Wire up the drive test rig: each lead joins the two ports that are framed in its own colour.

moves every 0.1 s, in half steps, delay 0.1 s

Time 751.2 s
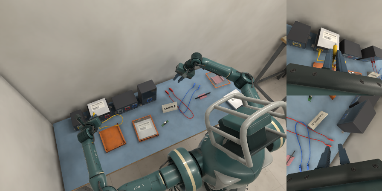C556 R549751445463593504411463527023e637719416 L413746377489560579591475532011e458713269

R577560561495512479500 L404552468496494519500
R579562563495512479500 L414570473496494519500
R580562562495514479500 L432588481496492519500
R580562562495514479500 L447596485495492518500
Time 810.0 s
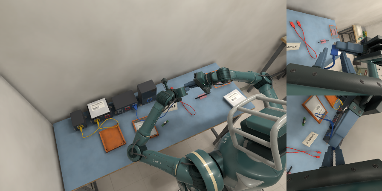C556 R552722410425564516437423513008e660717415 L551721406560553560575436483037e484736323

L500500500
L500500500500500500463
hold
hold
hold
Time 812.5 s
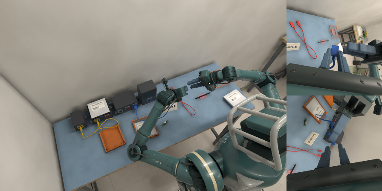C556 R559714409425563518440423520023e665714414 L551721406560553560575436482019e484736323

R531458499481528508500 L471526507498492508500
R522474504480530509510 L450548515497486517500
R518492512480532509500 L434566520497480524500
R512512521480532509500 L422576524497476528500
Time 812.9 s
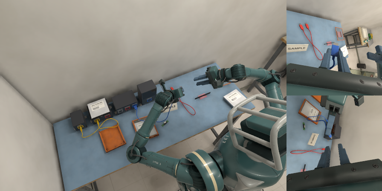C556 R565708410426562526451424543023e668712414 L541730409548560564583444491019e482736319

R508528526480532509500 L417578524496474529500
R506540530480532509500 L419578523496474529500
R507544532481532508500 L421578522496474529500
R505546533480532509500 L425574521496474529500
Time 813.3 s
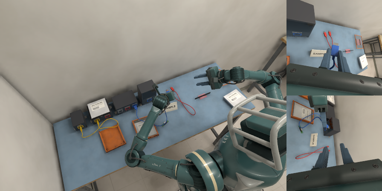C556 R566715416429561533468429563033e670716414 L524746414522569569592463508019e481738315

R505546533481532511500 L432570517496474529500
R505546533481530511500 L438572515496476529500
R505546533481530508500 L439582517496478527500
R505546533480532509500 L446590517497480524500
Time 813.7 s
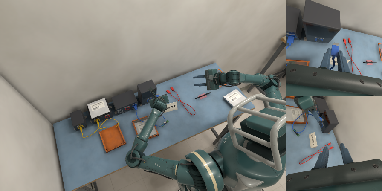C556 R567725422433562540489437577033e671722413 L511762417496573568595482525019e482741315

R504548531480532509500 L458594514498478526500
R506546530480532509500 L473588511498480523500
R507546532481532508500 L485580510498486516500
R507548532481532508500 L490572509498492508500
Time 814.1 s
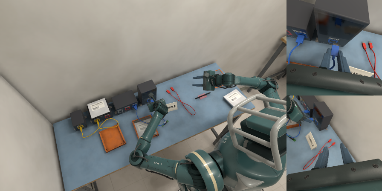C556 R568735429439564546511449586033e671728412 L504780420476572565593497538019e487748317

R507548532480532509500 L493562507499496506500
R506546530481530511500 L498542504
R506546530481530511500 L498520501
R506546530481532508500
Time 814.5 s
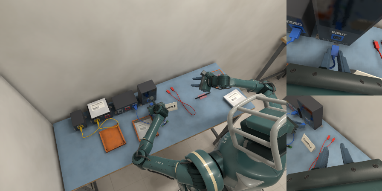C556 R569745435445567550534463587033e670734411 L503789421473572564592500540019e489752317

R507546532480532509500
R506546530480532509500 L500498500
R508546530480532509500
R507548529481532508500
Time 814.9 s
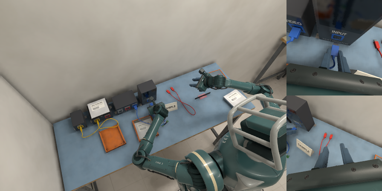C556 R571754442452571551555479581033e668739409 L503789421473572564592500539019e489752317

R507548529482530510500e492518496
R505546528482530510500 Le495496503
R507546529480530509500
R504538524483526507500
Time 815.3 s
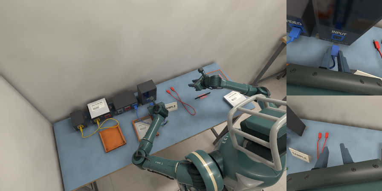C556 R572764448459576551573494568033e666743408 L503789421473572564592500539019e488751317

R504528517489520505500
R502518511493512504500
R502508506497506502500
R500500500
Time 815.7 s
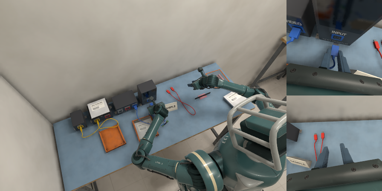C556 R573769450462578550580500561033e664745408 L503789421473572564592500539019e488751317

hold
hold
hold
L496500512498498501500
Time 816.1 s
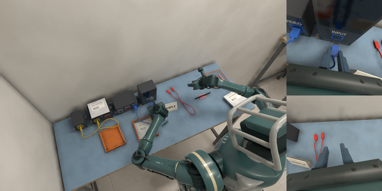C556 R573768450462578550580500560033e664745408 L503789421473572564592500539019e488751317

L493498522499496503500
L493498522
L494498516
R500500500 L495498513
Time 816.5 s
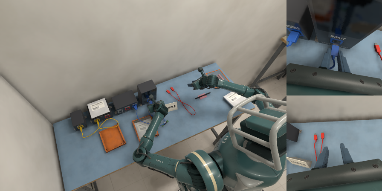C556 R573768450462578550580500560033e664745408 L502789425471572563591501541019e490751321

L496498512
L497498509
hold
hold
L493498512
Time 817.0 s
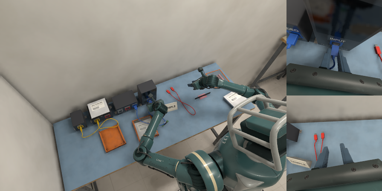C556 R573768450462578550580500560033e664745408 L501789426471573562591501541019e490751322

L491498518
L490498521
L488500525
L488500525
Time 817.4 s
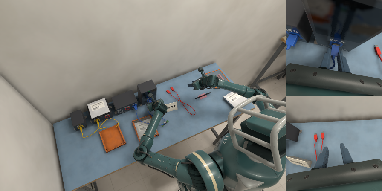C556 R573768450462577551580500560033e664745408 L501789427471573562591501541019e491751323

L488498522
hold
hold
L491498516
L495498511
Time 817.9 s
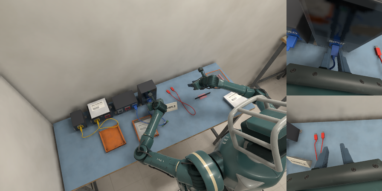C556 R573768450462577551580499560033e664745408 L501789427471573562591501541019e491751323

L498498504
L500498500
L502498499
hold
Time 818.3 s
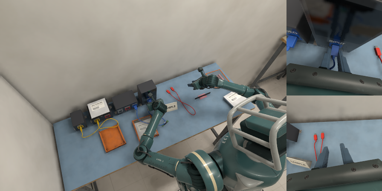C556 R573768450462578550580500560033e664745408 L501789427471572563591501541019e491751323

hold
L502498499500500500515
hold
hold
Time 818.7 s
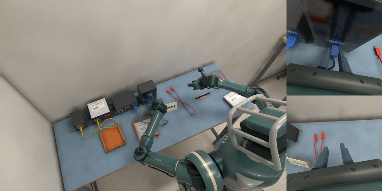C556 R573768450462578550580500560033e664745408 L501789427471572563591501541032e491751323

hold
R489504498 L502490492
R468512492 L509470477500502500500
R442522486500498500500 L516444460503508501500
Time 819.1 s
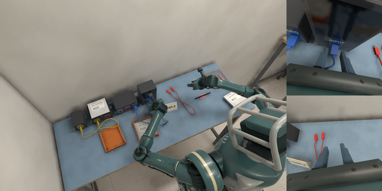C556 R570769450462578550580500561033e662746408 L502786425471572563591501541034e489750321

R419530480 L526424449507516500500
R409536477 L527412443510524500500
R407538476 L526408439511532502500e456450431
R419536480 L517408433513534501500
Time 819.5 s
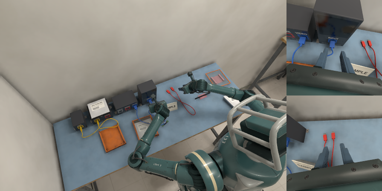C556 R552777445462578550579500561033e646748406 L507769414481568571597500526034e482743310

R438528484 L506414426513536501500
R463518489500498500500 L496418423513536501500
R484508494 L490422420513536501500
L488432429512530499500
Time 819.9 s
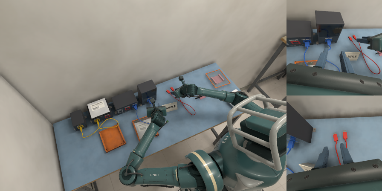C556 R543781443461578550579499562033e638749404 L507752398500561579600500501034e475730288

L488446443510524500500
L493466464506516501500
L497486485
hold
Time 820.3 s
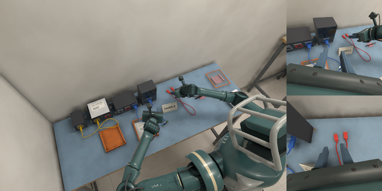C556 R543781443461578550579500562033e638749404 L506744389509557582599500489034e475720275

hold
hold
R493514512
R486530526
R480544538498500501500
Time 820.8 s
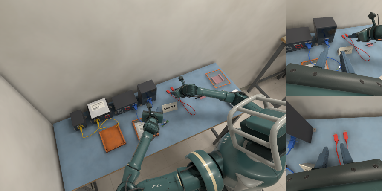C556 R543782444461578550579500562033e636749403 L506744389509557582599500489034e475721275

R477548542
R481542532
R486530522
R490524517
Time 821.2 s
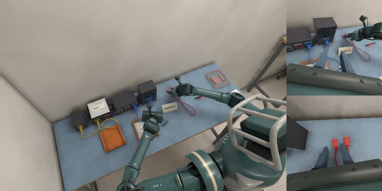C556 R538791452461578549579500562033e631750401 L506744390509557581599500489034e475721275

R492524513
R493524512
R494522509
hold
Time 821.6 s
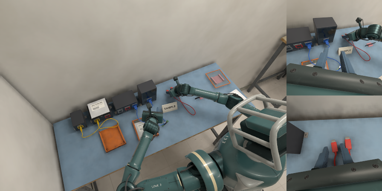C556 R537796455461578549579500562033e628750400 L506744390509557581599500489034e475721275

R498504501
hold
R500500500500502500467
hold
R500500500500500500500
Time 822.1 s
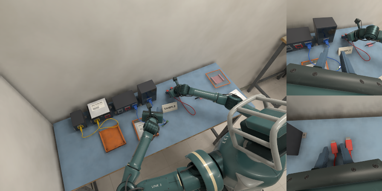C556 R536797455461578549579500561028e627750399 L506744390509557581599500489034e475721275

hold
hold
hold
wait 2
R500474500
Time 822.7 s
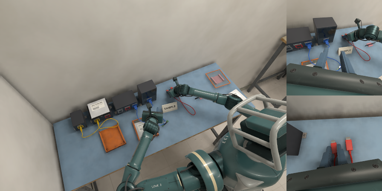C556 R536797455461578549579500562016e627750400 L506744389509557581599500489034e475721275

R502446499500498500500
R509416489500492500500
R522402478500488500500
R530394473500486500500
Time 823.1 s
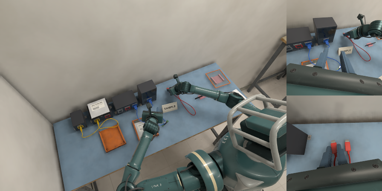C556 R538785453459578548577500564016e632746404 L506744390509557581599500489034e475721275

R536398468500484500500
R541400465500482500500
R546402464500482500500 L501502502
R551402465500480500500 L513510515499496498500
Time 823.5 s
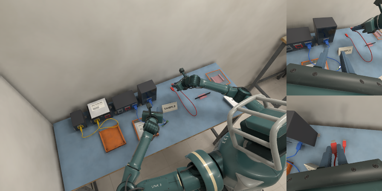C556 R545764447454577544569500572016e643740409 L506744390509557582599500489034e475721275

R556406465499480498500 L526522531497490499500
R561410469499480498500 L542532551494484499500
R566412472500480500500 L551540565494478499500
R578422479500480500500 L557544570494476499500e520570626
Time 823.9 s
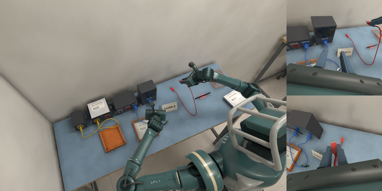C556 R557745440449578537558500581016e655733412 L512749397503559580600499497034e476732291

R588430487498480501500 L558546572494476499500e532562626
R595446498498480501500 L558544572494478499500
R602456508500480500500 L558544572494478499500
R608468517500480500500 L559544569494476499500
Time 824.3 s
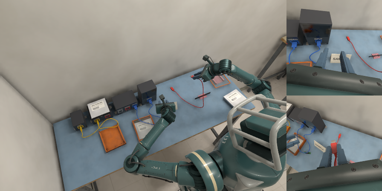C556 R576732438444577529547500588016e671730412 L523759412490562577599498514034e484744317

R608478521499480498500 L559546569493476500500
R608484524499482498500 L560546571493478500500
R602486523500482500500 L560546571494478499500e578516587
R582490517500486500500 L560544568494478499500e573490586
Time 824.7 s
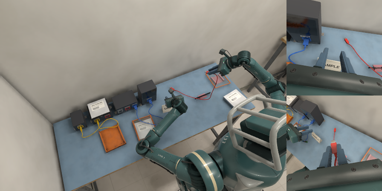C556 R598727443441578522534500594016e688728406 L535768427478566572595499530034e500750337

R559492513500490500500 L560544568494478499500e570466586
R529496507 L555544567494478499500e569452581
R509498503 L552544564493480497500e578450576
L542534551496484498500e568458558
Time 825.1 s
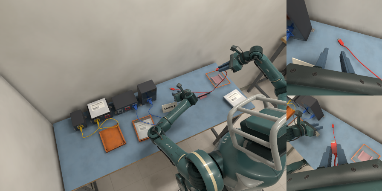C556 R608726445439578518528500596016e693728404 L547778441467569564589500546034e515742354

L529522536496488498500e552470537
L514512517499494498500e528484520
hold
R500500500 L500502500
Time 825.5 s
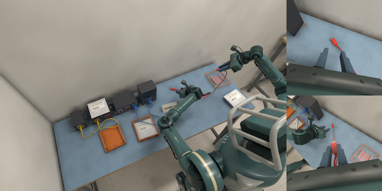C556 R608725445439578518528500596016e693728404 L553782448463570561585500552034e523738359

hold
hold
hold
hold
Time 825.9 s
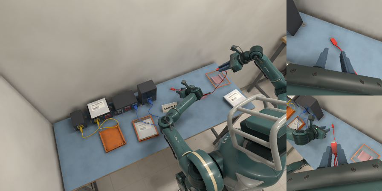C556 R608726445439578518528500596016e693728404 L553782448463570561586500552034e523738359

hold
R499500498 L497500499
R495500496 L495500496 B501498500
R491500494 L491500494 B502496500
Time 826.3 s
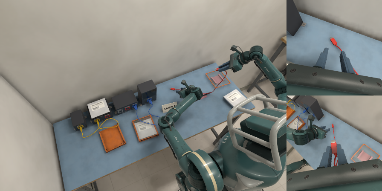C556 R608726445439578518528500596016e693728404 L552782448463570561586500552034e522738359

R490500492 L490500492 B502493500
R489500491 L489500491 B502492500
R487500487 L487500487 B502490500
R483500485 L483500485 B503489500
